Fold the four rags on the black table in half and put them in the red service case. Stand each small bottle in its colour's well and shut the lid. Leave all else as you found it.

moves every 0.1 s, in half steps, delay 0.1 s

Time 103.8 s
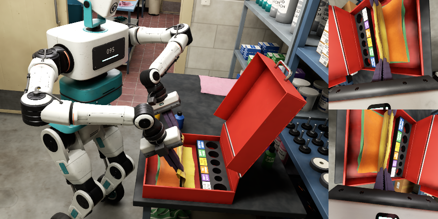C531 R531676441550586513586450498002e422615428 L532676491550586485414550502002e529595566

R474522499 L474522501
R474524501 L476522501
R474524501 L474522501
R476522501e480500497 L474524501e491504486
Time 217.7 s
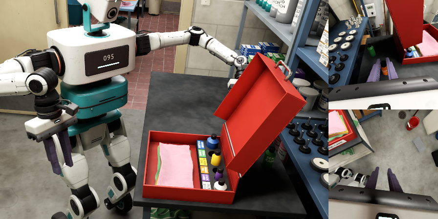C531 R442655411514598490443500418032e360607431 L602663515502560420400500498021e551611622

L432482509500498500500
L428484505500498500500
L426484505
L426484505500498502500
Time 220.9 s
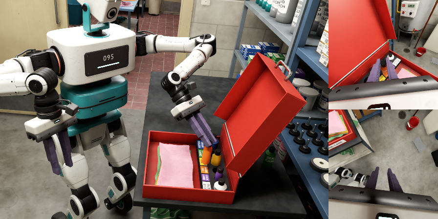C531 R442655411514598490443499418032e360607431 L560658456560561447434500425021e556601557

L550516496500486500500
L532520497500492500500
L516520499
L508510500
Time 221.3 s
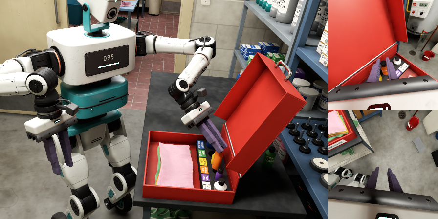C531 R442655411514598490443500418032e360607431 L569662455564561453441500420021e555603554

hold
hold
hold
L500508500
L502516498
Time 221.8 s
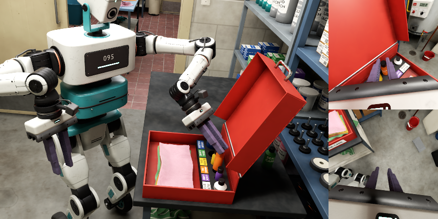C531 R442655411514598490443500418032e360607431 L570663455564560452440500420021e555604554

L502520498
L502516498
L502508500
hold
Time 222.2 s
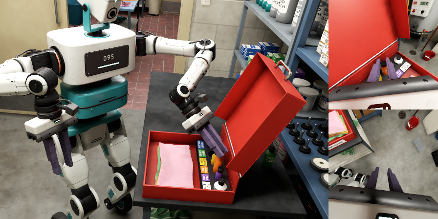C531 R442655411514598490443500418032e360607431 L570667455564560452440500420021e555606554

L500500500
hold
L500502500
L500504500
L500508500
L500514500
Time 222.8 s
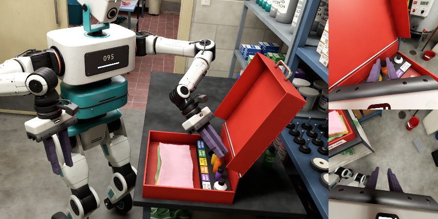C531 R442655411514598490443500418032e360607431 L570667455564560452440500420021e556607554

L500518500
L500518500
L500516500
L500514500
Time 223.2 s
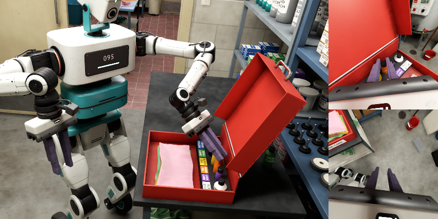C531 R442655411514598490443500418032e360607431 L570671455564560452440500420021e556609553

L500510500
hold
L500502500
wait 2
L500502500500498500510
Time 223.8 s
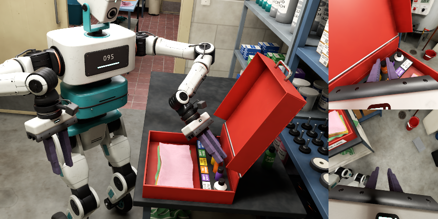C531 R442655411514598490443500418032e360607431 L570673455564560452440500420021e555610553

hold
hold
hold
hold
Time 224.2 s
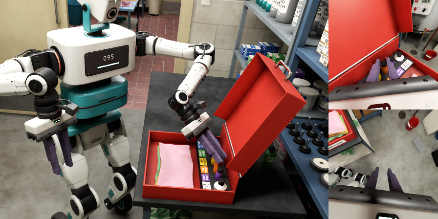C531 R442655411514598490443500418032e360607431 L570673455565560453441500419031e555610553

hold
hold
L500500500
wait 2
L492490506
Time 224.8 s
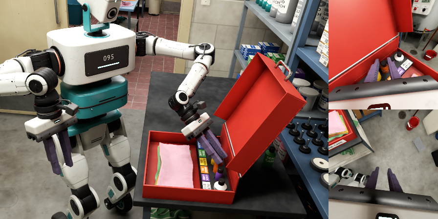C531 R442655411514598490443500418032e360607431 L570673455564560453441500419031e555610553

L483480513e502480508
L473468519
L467462525500502500500
L467466531502510500500
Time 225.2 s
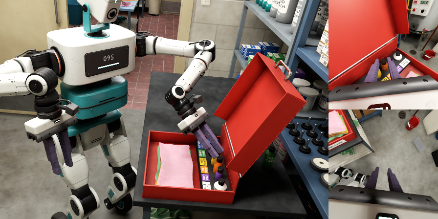C531 R442655411514598490443500418032e360607431 L566668458564560452441500419031e555607554

L469476533502516500500
L473486533502522502500
L475494531502528502500
L477498531502530502500
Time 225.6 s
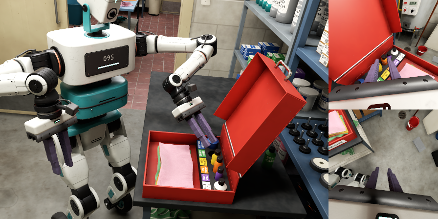C531 R442655411514598490443500418032e360607431 L559663465557561445430500429031e558604563

L477498531502530502500e509492570
L477498533502530502500
L477498533502530502500
L482500537502530502500
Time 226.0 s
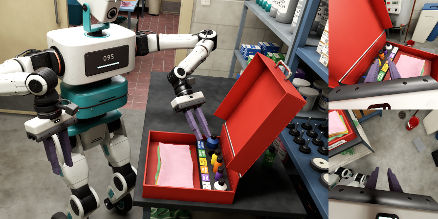C531 R442655411514598490443500418032e360607431 L554663473541563434415500447031e560603579

L488502542504530500500
L494502546504530500500
L500502546504530502500
L502504550504528502500
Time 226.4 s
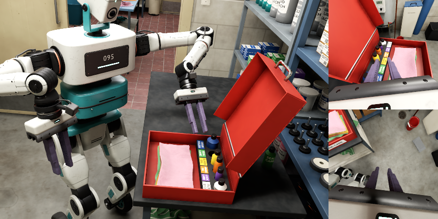C531 R442655411514598490443500418032e360607431 L551663482525564428405501468031e559604598

L504502552502528500500e473508583
L503502562502526500500
L507504574502520500500
L507506580502518500500
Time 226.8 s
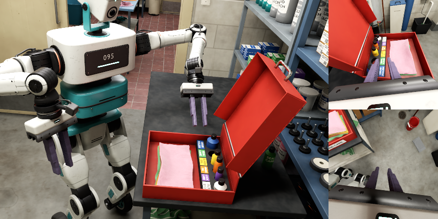C531 R442655411514598490443500418032e360606431 L552663495510565425401500487031e553607618

L511504581500516500500
L525504571500514500500e445546564
L544502558e460536540
L562502547502504500500e477522523
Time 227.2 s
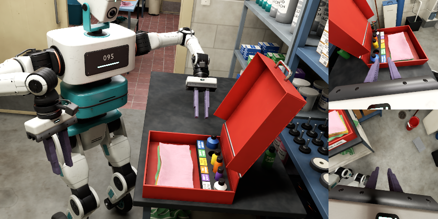C531 R442655411514598490443500418032e360606431 L557664512502565424400500497031e540617636

L572502539
L579500529
L581500521
L584502507
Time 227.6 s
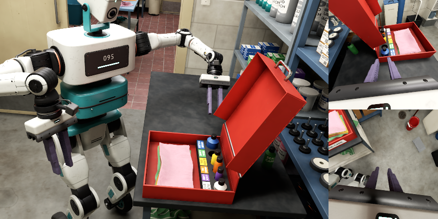C531 R442655411514598490443500418032e360607431 L573664520501565424400499498031e538620638

L584500493500498498500
L585500488
L587502490
L587502490500496500500
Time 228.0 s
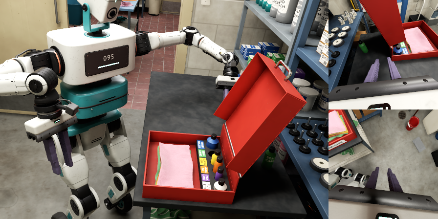C531 R442655411514598490443500418032e360607431 L592664519501565424400500498031e545614631

L587500490
L587500490
L587500488500496498500
L575500477
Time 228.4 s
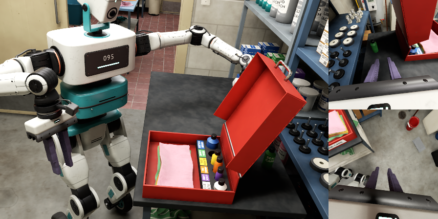C531 R442655411514598489443499418032e360607431 L611664517502565424400499497031e553609618

L560502464500496498500
L536504443500496498500
L515504425500494498500
L505504416
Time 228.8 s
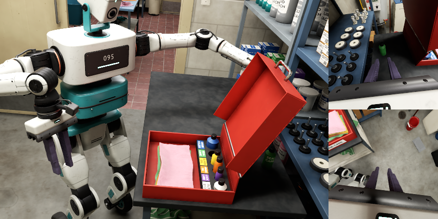C531 R442655411514598489443499418032e360607431 L622665506504565424400500495031e559608602

L505504416500494500500
L505504424
L503504434500496500500
L502502452
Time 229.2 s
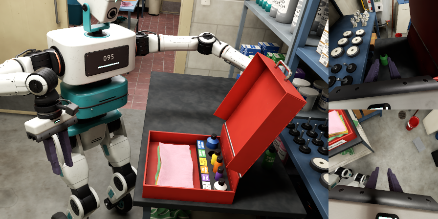C531 R442655411514598490443499418032e360607431 L623666489506565425400500492031e561609588

L501500466500498498500
L503500484
L500502496
hold
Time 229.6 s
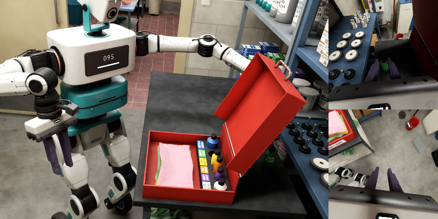C531 R442655411514598490443500418032e360607431 L623666482508566425400500490031e561609581

hold
L500504496500500500505
L502508492
L502512488
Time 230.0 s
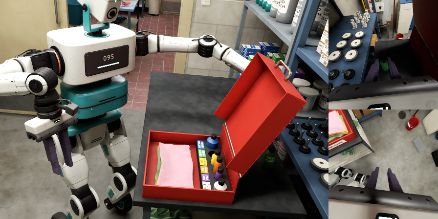C531 R442655411514598490443500418032e360607431 L623667482508566425400500490031e561609581

L501514484
L501514482
L501516482
L503516482
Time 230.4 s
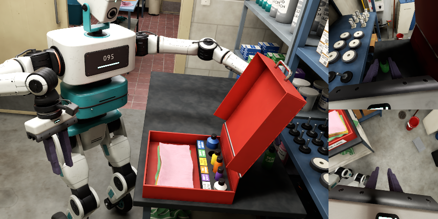C531 R442655411514598490443500418032e360607431 L623670478507566425400500490036e561612576

L503516482
L503512486
L500508490
hold
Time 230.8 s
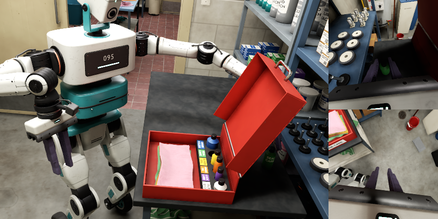C531 R442655411514598490443500418032e360607431 L624673475507566425400500490036e561614571

hold
hold
L500500500500500500494
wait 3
L500500500500500500494
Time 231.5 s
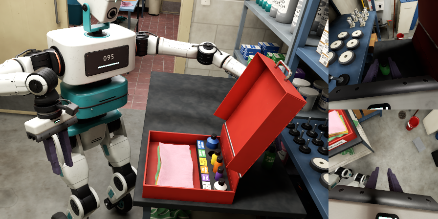C531 R442655411514598490443500418032e360607431 L624673475508566425400500490032e561615571

L500500500500500500494
L500500500500500500494
L500500500500500500494
L500500500500500500494
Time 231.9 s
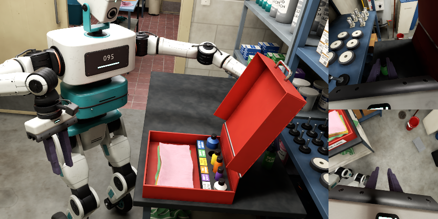C531 R442655411514598490443500418032e360607431 L624673475507565425400500490021e561615571

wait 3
L502492506
L501484516
L499478532e505476534
L498480546
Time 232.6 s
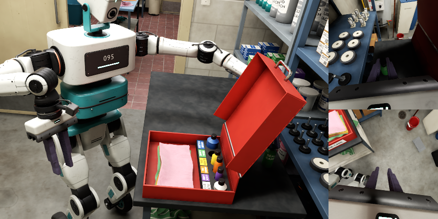C531 R442655411514598490443500418032e360607431 L624671477508566425400500490021e561613573

L497486562500502500500
L497490572500504500500
L497492576500506502500
L497492574
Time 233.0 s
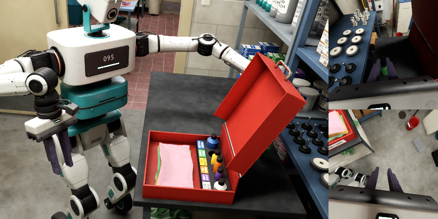C531 R442655411514598490443500418032e361607431 L623668491507566425400500492021e561609586

L497492574500504500500
L495492574
L483490563500502500500
L468488549
